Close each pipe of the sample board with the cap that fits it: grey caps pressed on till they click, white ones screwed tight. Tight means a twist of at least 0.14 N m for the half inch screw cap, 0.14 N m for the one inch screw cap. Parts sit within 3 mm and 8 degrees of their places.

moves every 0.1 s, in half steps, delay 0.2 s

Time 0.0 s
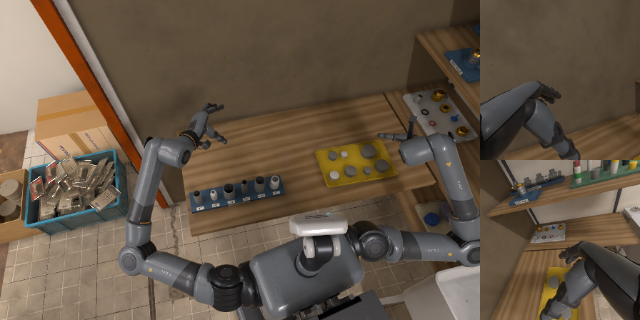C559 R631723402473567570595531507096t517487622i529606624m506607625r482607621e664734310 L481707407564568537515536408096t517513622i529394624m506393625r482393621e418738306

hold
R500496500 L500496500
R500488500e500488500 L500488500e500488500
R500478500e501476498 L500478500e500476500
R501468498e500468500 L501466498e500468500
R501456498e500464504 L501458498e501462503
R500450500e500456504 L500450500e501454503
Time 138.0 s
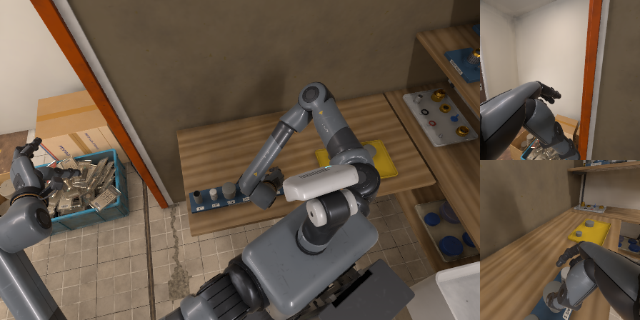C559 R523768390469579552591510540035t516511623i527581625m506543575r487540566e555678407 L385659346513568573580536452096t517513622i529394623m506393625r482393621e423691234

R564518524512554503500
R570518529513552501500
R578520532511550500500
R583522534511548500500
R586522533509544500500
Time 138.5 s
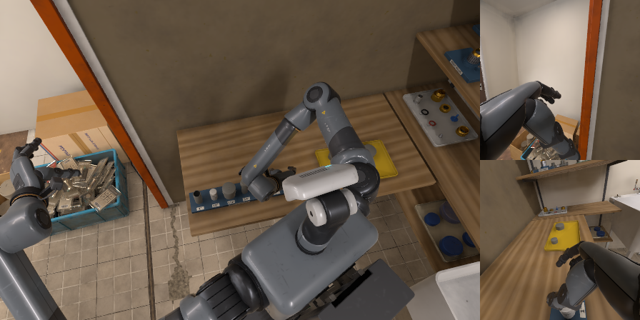C559 R541771398497571570599511493034t516512623i527581625m506543575r487540566e565682409 L385659346513568573580536452096t517513622i529394623m506393625r482393621e423691234

R587522536506538501500
R585522535504530500500
R587520536503526499500
R589520537500520500500
R587520536499512502500
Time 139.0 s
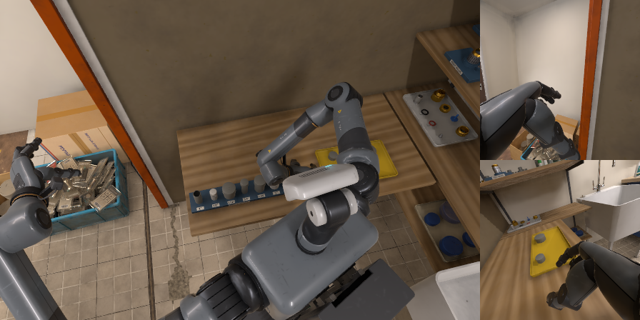C559 R566777407523566571591512459034t516512623i527581625m506543575r487540566e583682409 L385659346513568573580536452096t517513622i529394623m506393625r482393621e423691234

R588520534497504503500
R588518534494496504500
R580516531492492503500
R569514526493492501500
R545508517497494503500
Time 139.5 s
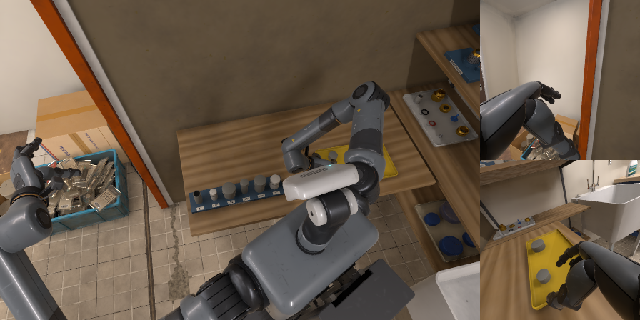C559 R589783417526569568588513454034t516512623i527581625m506543575r487540566e600677404 L385659346514568573580536452096t517513622i529394623m506393625r482393621e423691234

R521504507
hold
hold
hold
R504506515t501503500i500497499
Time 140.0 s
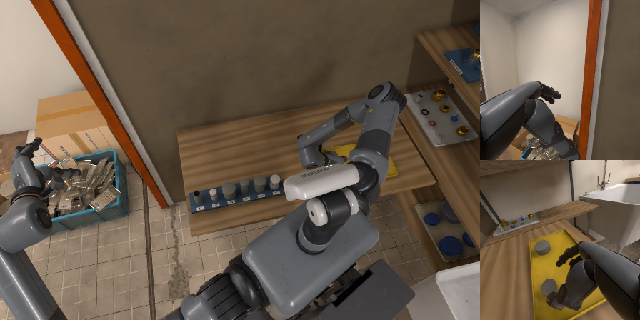C559 R597785420522571567589513457034t516512623i527581625m506543575r487540566e605676402 L385659346513568572580536452096t517513622i529394623m506393625r482393621e423691234

R510514528t501507500i500493499m500500498r500501498
R511522531t500500501i500500501m500500501r500501500
R507528525t500498500i500502500m500500501r500500501
R504530517i500503500
R501532507
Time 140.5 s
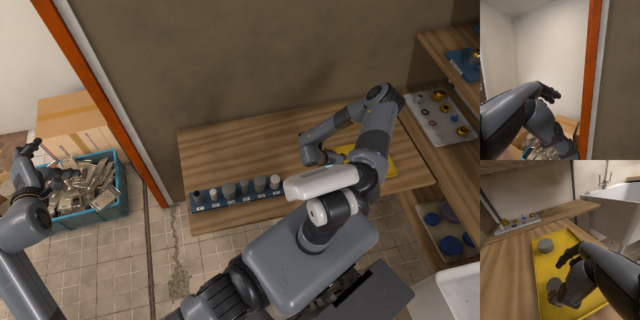C559 R599788425523571567589513456030t517514624i526578625m506543574r487541566e603678403 L385659346513568572580536452096t517513622i529394623m506393625r482393621e423691234

R501530503
R501526498
R501514498
hold
R500500500
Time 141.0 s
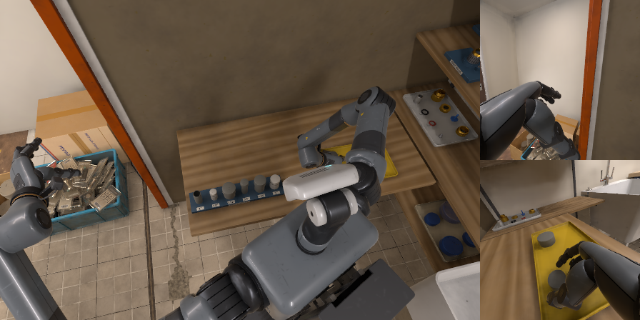C559 R599796427523571567589513456033t517513623i527580625m506543575r487540567e600684405 L385659346513568572580536452096t517513622i529394623m506393625r482393621e423691234

hold
Rt500504500i500497500
Rt500509500i499492500
R500502500t500512500i499488500
Rt500511500i499488500
Rt500504499i499494499
Rt502520495i498479493m500500497r500500497
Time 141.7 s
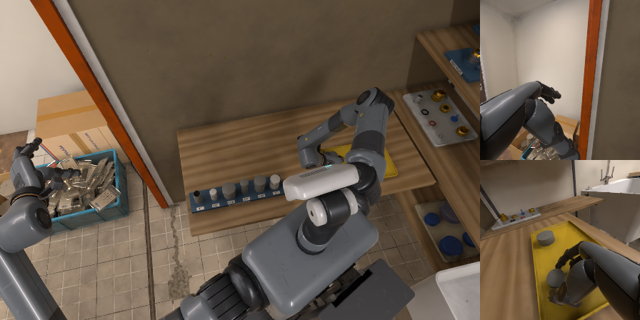C559 R599796427522571567589513456021t517521624i526572625m506543575r487540567e600684405 L385659346513568572580536452096t517513622i529394623m506393625r482393621e423691234

Rt504535487i497466484
Rt505541484i497463482m500500497r500500497
Rt507543483i497461481m500500497r500500497
R500490500m500500497r500500497
R500468500t508542482m500500497r500500497
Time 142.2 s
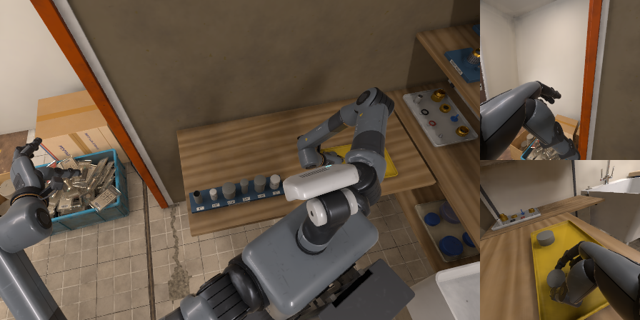C559 R599796427522571567589513456018t514522623i526569624m506544572r487540564e600684405 L385659346513568572580536452096t517513622i529394623m506393625r482393621e423691234

R491448496501496498500t510542482m500500497r500500497
R471436487503492497500
R448434479505486498500t512541483m500500497r500501498
R431442474508480497500
R421452472508476497500
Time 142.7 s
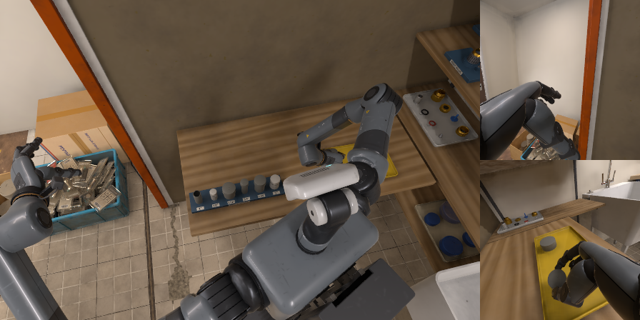C559 R595784425520570569591513460017t512523623i526569624m506544567r487540559e604676403 L385659346513568572580536452096t517513622i529394623m506393625r482393621e423691234

R417458470508476497500t511540483i497462481m500501498r500501498e455494518
R413462469509476500500e446496520
R413466469509474500500t511539484i497463482r500501499
R411470468507474499500
R411476468507474499500
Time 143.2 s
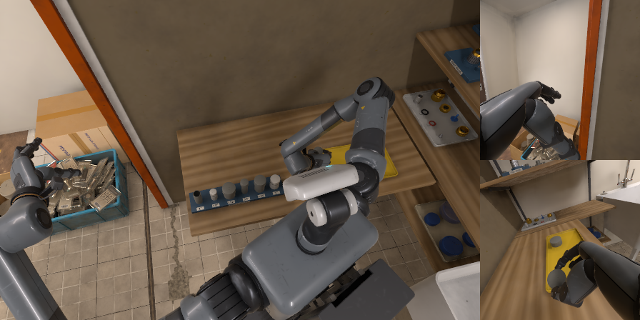C559 R573772417504565576597514482017t513523623i526569624m506545564r487542556e592674407 L385659346513568572580536452096t517513622i529394623m506393625r482393621e423691234

R410482467504474500500
R410486467504474502500
R411490468502474501500t510540483i497462481e418510503
R410494467502472501500e405500498
R407496468502472501500e399494491
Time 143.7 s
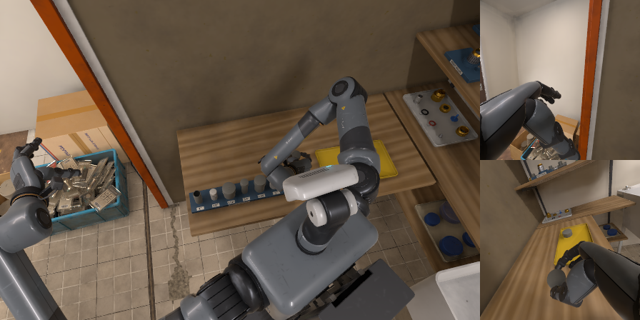C559 R546766407484561577599514510018t515523623i526569624m506545564r486542557e572678409 L385659346513568572580536452096t517513622i529394623m506393625r482393621e423691234

R409498469500472500500e402486484
R409500469498472499500e411490479
R411500468498472499500
R409500469498472499500
R409502469496474498500t510541482
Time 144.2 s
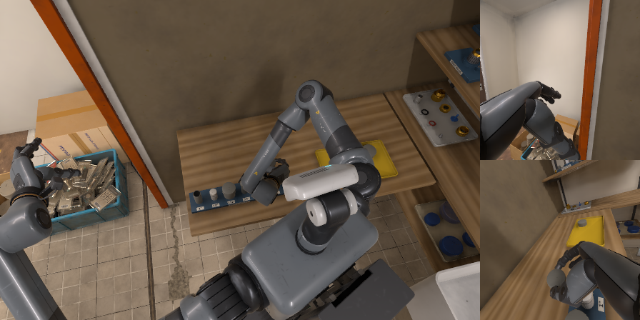C559 R523766399466561572594514532018t515523623i526569624m506545564r486542557e547676405 L385659346513568572580535452096t517513622i529394623m506393625r482393621e423691234

R409502469496474498500
R409504469496472498500
R409504469495472498500
R411504470493472497500
R410506472493472495500t510542482i497461480
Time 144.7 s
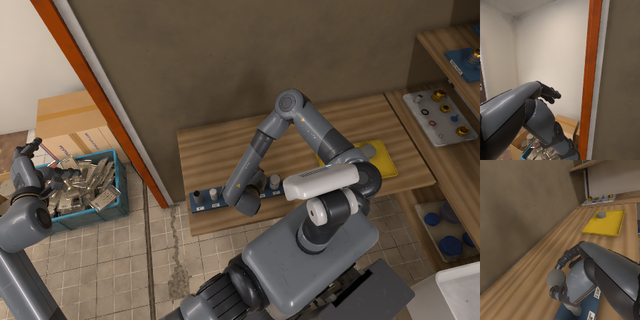C559 R495767389450564558582513556018t516523623i526569624m506545564r486542557e533678398 L385659346513568572580536452096t517513622i529394623m506393625r482393621e423691234

R410506472494472493500
R418504473493476495500
R431504479493480495500
R454504486497486497500
R481502494498492499500
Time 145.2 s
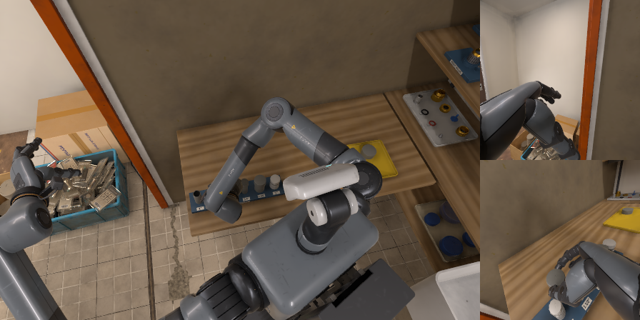C559 R473769381443570543569513572018t518522624i526569624m506545564r486542557e524678391 L385659346513568572580536452096t517513622i529394623m506393625r482393621e423691234

hold
R502498501
Rt506542482i497461481
hold
R496500498
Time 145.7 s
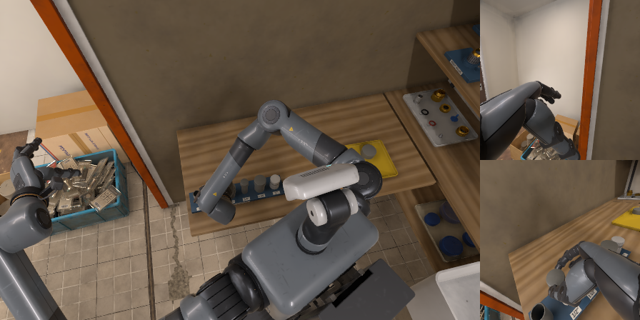C559 R469769380441571539565513575018t518522624i526569624m506545564r486542557e524678390 L385659346513568572580536452096t517513622i529394623m506393625r482393621e423691234

R481502494
R461504485
R445506480t509541483i497462482
R439508480
R453518484
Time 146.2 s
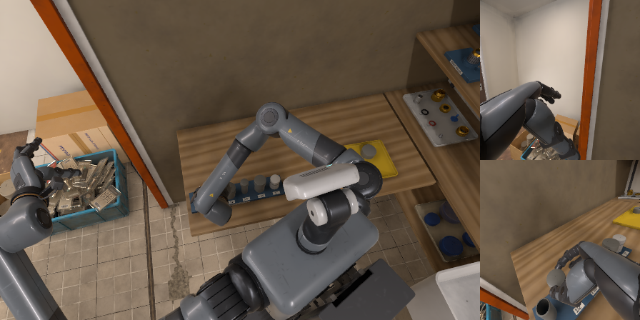C559 R463770378441571539565513575018t516523623i526569624m506545564r486542557e520681386 L385659346513568572580536452096t517513622i529394623m506393625r482393621e423691234

R472526490
R490526498
R500522500t508540483i497463482
R502518501
R501516498
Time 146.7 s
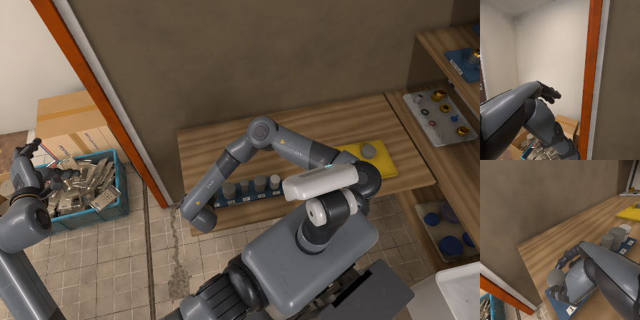C559 R454775375442571539565512575018t517522623i526569625m506545564r486542557e516687380 L385659346513568572580536452096t517513622i529394623m506393625r482393621e423691234

R500510500
hold
hold
hold
hold
